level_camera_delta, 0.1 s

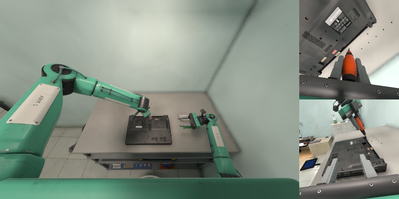R 227 642 390, -99 12 -1, -1 0 100, 50. L -46 620 458, -3 92 40, -58 -34 74, 26. Base. Head 0 46. Camera 760, 0 72 69, 100 0 0

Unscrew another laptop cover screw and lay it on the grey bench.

R500500500 L468517528506535514474 B500500500
